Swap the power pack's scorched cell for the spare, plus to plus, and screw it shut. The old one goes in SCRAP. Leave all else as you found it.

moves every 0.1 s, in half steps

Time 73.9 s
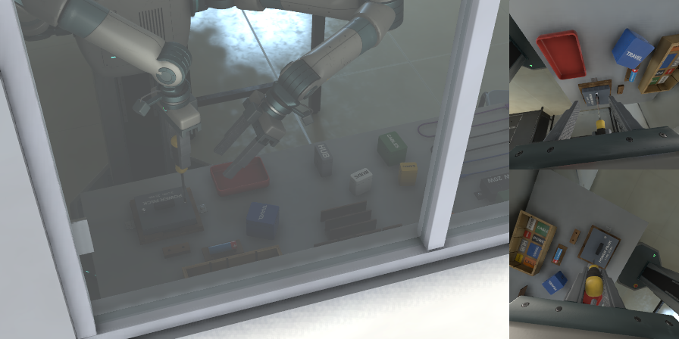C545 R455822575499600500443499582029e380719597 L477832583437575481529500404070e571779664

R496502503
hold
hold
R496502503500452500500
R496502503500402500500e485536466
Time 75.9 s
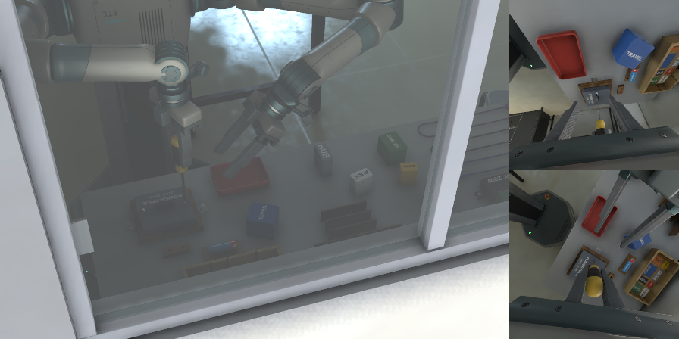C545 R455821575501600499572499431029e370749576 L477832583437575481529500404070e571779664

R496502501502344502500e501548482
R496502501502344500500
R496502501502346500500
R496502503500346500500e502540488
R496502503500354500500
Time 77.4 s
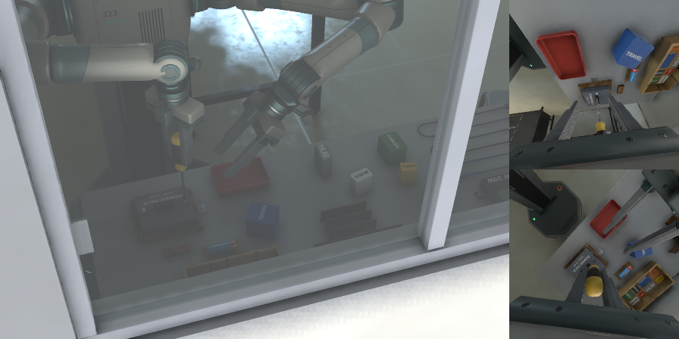C545 R455820575501600500572499431029e369750575 L477832583437575481529500404070e571779664

R498496500500650500500e509460519
R498498500500650500500
R498498500500650500500
R496498501500650498500e509456523
R496498501498650498500
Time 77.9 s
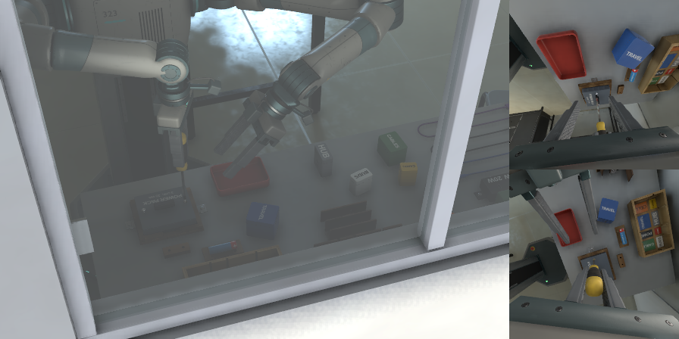C545 R455820575500600500473500404029e371741580 L477832583437575481529500404070e571779664

R496496501498650500500
R496496501500650500500
R496496501500650500500e521454531
R496498501500650500500
R496498501500648500500
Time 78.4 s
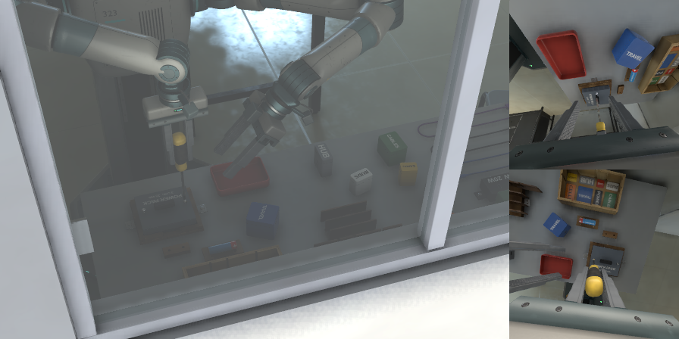C545 R455820575499600500403499477029e373731586 L477832583437575481529500404070e571779664

R496498501500648500500e528452540
R496496501498650500500
R496496503498650500500
R496496503498642500500
R496498503500602500500
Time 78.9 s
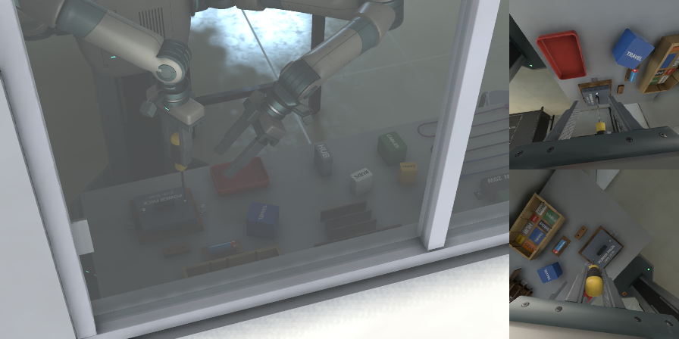C545 R455820575499600500431499572029e379720596 L477832584436575481529500404070e571779664

R498502500500556500500
R498506500
R498512500500506500500
hold
hold
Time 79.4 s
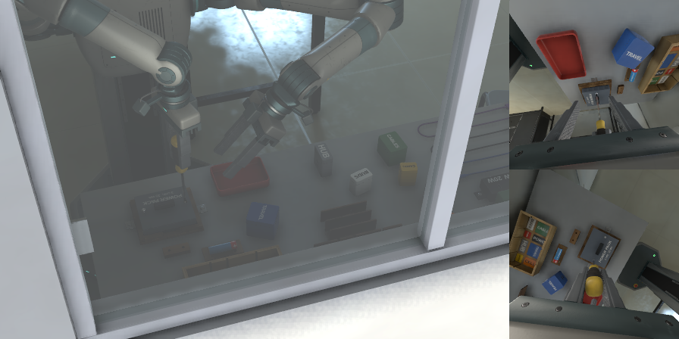C545 R455821575499600500444499583029e381718598 L477832583437575481529500404070e571779664

R496502503
hold
hold
R496502501500452500500
R498502500500402500500
R498502500500364500500
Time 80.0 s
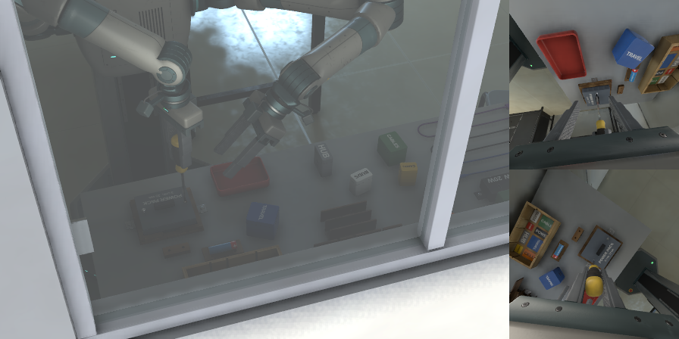C545 R455821575499600500428499569029e379720596 L477832584437575481529500404070e571779664

R496502501502352500500
R496502501502348500500e474560449
R496502501502346500500
R498502502502346500500
R498502502502346500500
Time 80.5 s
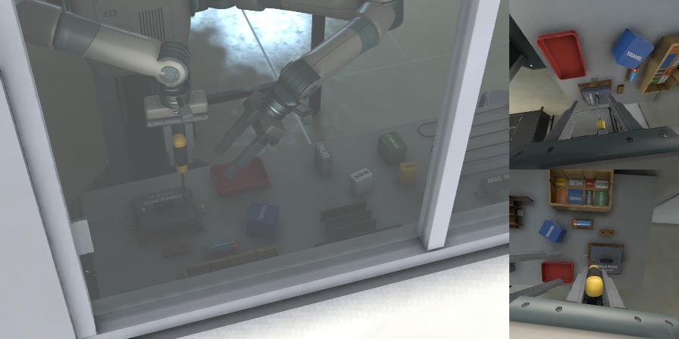C545 R455821575499600499405499470029e374731586 L477832583437575481529500404070e571779664

R496502503502346500500e484558462
R496502503502346500500
R496502503502344500500
R496502503500344500500e491556469
R496502503502346500500
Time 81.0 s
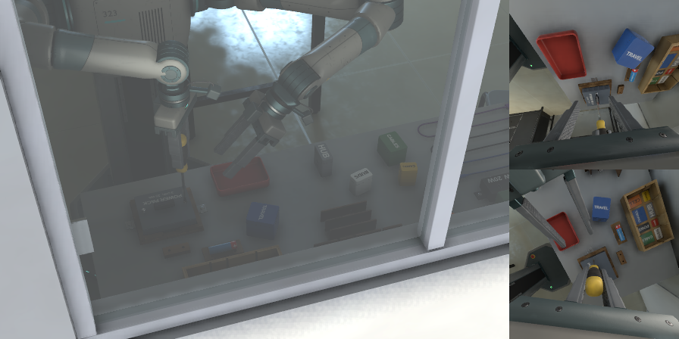C545 R455821575500600499483499402029e371742580 L477832583437575481529500404070e571779664

R496502503500346500500
R496502503500346500500e496550476
R496502503500344500500
R496502501500346500500
R496502501500346500500e499548482
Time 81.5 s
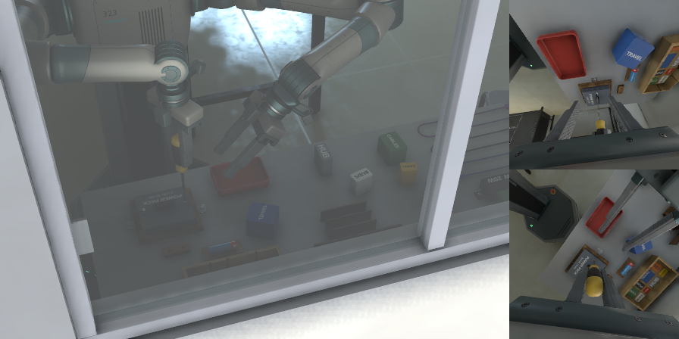C545 R455821575501600499579499439029e369751575 L477832583437575481529500404070e571779664

R496502501500346500500
R496502501500344500500
R496502501500344500500e504540487
R496502501500354500500
R496494501500404500500
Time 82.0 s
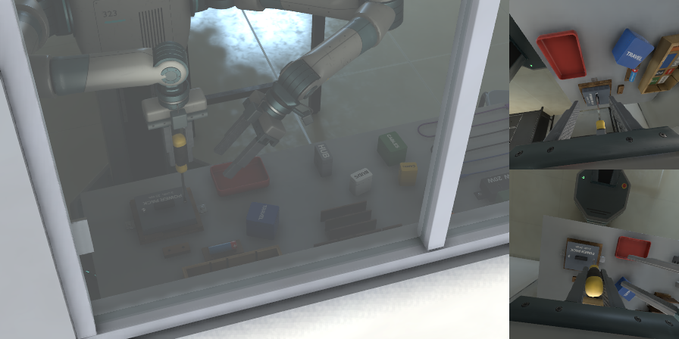C545 R455821575500600501591499541029e370759572 L477832583437575481529500404070e571779664

R496488503500466500500
R496486503500540500500
R498488502500596500500
R498494502500630500500e502464512
R498498502500644500500
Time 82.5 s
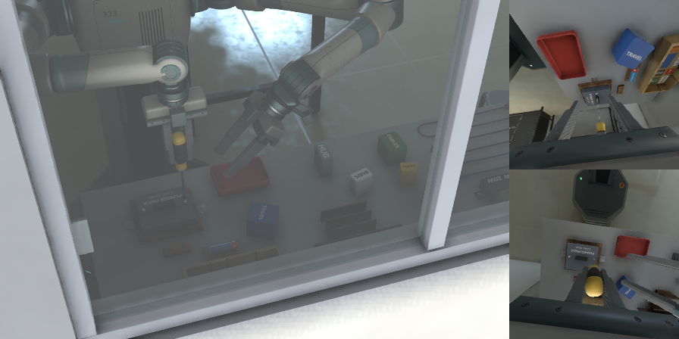C545 R455820575500600501598500519029e370756573 L477832583437575481529500404070e571779664

R498496500500648500500
R498496502500648500500
R498496500500650498500
R498498500500650500500e505460518
R498498500500650500500
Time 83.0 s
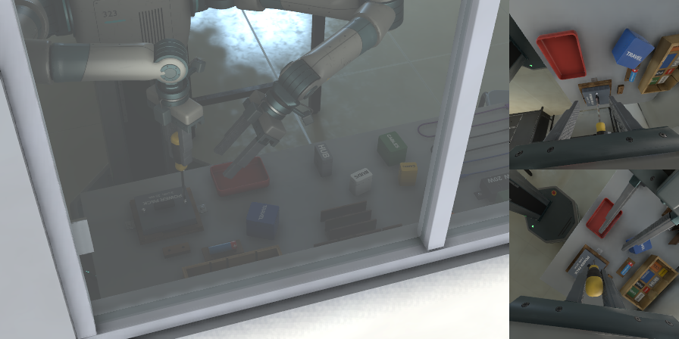C545 R455820575501600500564500423029e370748576 L477832583437575481529500404070e571779664

R498498500500650500500
R498498500498650500500
R498496500498650500500e512456525
R498498500498650500500
R496496501500650498500
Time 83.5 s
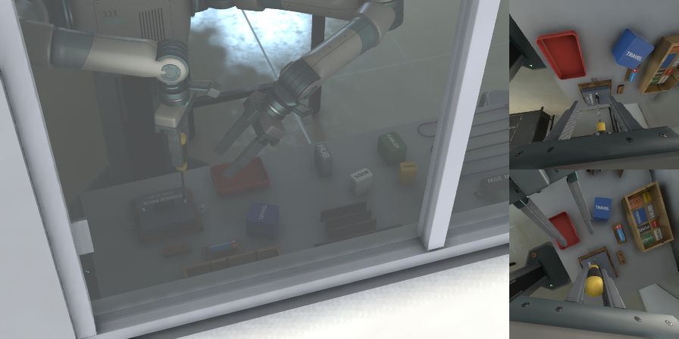C545 R455820575500600499463499407029e371739581 L477832583437575481529500404070e571779664

R496496501500650498500e515452530
R496496501500648500500
R496498501500648500500
R496498503500650500500
R496498501498650500500e529450542
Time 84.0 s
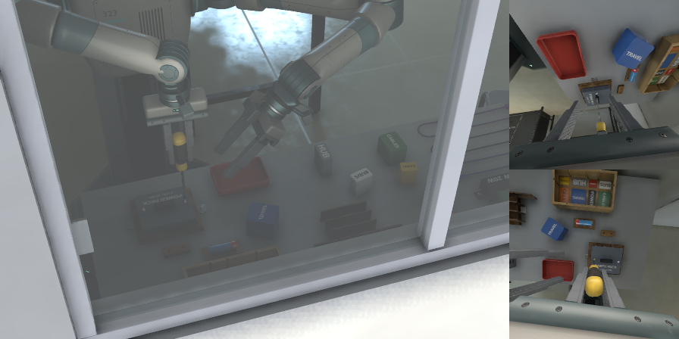C545 R455820575500600500401500487029e374729588 L477832583437575481529500404070e571779664

R496496501498650500500
R496496503500650500500
R496496503500642500500
R496500501500602500500
R496502501500556500500
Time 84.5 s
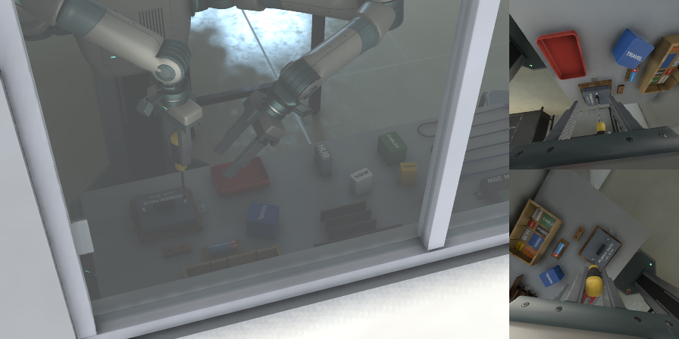C545 R455820575499600500436499577029e380719597 L477832583436575481529500404070e571779664

R498506500
R496510501500506500500
R498508502
R498504502
hold
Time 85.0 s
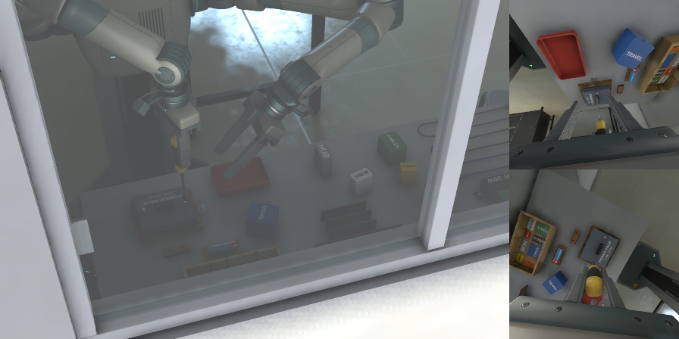C545 R455821575499600500444499583029e381718598 L477832583437575481529500404070e571779664

hold
R498502502500452500500
R498502500500402500500
R498502500500364500500
R496502501502352500500e470556448
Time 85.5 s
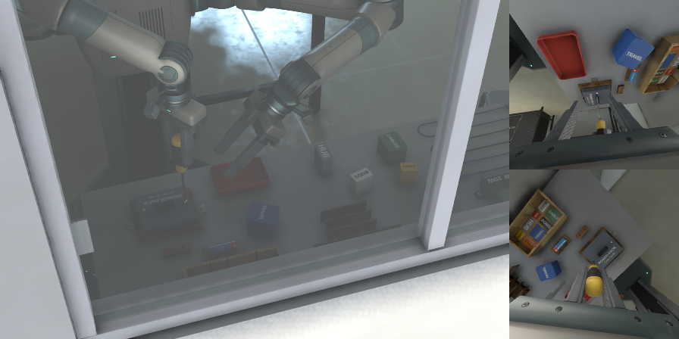C545 R455821575499600499415499553029e378722594 L477832584437575481529500404070e571779664

R496502501502348500500
R496502501502346500500
R498502502502346500500
R498502500502346500500e482560458
R496502503502346500500
